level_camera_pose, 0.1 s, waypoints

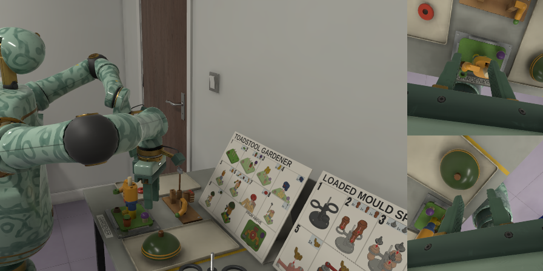R -131 458 925, 0 100 1, -23 1 -97, 37. L -227 438 1218, 21 97 10, 46 0 -89, 43. Base. Camera 654, 0 29 96, 100 -1 0
R467615481500600501477501403037 L443609554521597510546500411043 B500500500

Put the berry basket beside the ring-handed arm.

R467614481500600499477499403037 L468609562521597511546500411049
